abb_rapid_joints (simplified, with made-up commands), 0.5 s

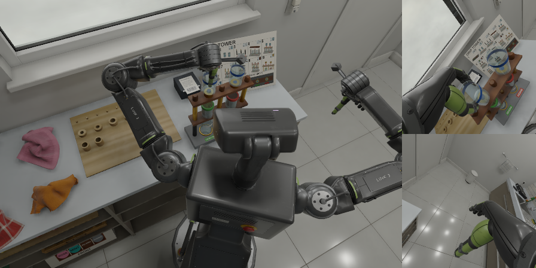R joints 113 61 -97 106 -113 104 -88, 489 -373 1134, -1 1 -100, 58 -82 -1, 96, tips 15 -12 123, 21 106 124, 4 106 125, -13 107 122, -28 104 102. L joints 118 47 -84 118 82 -101 82, 438 179 1208, 0 0 -100, -97 -25 0, 51, tips 15 -13 124, 24 -78 126, 6 -78 125, -10 -43 56, -22 -42 50. Torso joints 456. Base. Camera -262 68 1941, 51 10 -85, 23 -97 3
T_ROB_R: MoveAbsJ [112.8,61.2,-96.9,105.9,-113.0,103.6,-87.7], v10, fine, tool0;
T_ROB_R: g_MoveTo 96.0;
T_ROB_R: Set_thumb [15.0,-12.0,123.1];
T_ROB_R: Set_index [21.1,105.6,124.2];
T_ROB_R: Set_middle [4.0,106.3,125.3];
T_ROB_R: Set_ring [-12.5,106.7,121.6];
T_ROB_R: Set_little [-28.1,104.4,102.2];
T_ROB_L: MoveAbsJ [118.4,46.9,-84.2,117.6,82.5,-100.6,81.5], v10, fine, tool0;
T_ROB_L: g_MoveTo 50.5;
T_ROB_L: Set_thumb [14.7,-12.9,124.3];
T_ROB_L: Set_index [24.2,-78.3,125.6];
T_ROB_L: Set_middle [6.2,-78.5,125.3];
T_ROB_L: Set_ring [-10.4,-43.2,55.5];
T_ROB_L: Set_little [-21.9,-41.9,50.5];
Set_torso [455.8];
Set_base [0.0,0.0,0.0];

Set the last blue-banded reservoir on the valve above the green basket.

T_ROB_L: MoveAbsJ [117.6,47.2,-84.5,118.7,81.7,-100.1,82.3], v20, fine, tool0;
T_ROB_L: g_MoveTo 35.9;
T_ROB_L: Set_thumb [17.7,-35.9,120.3];
T_ROB_L: Set_index [22.7,-65.8,123.9];
T_ROB_L: Set_middle [6.1,-66.8,122.5];
T_ROB_L: Set_ring [-10.6,-43.5,55.3];
T_ROB_L: Set_little [-21.4,-41.4,51.3];
Set_base [0.0,-0.2,0.0];
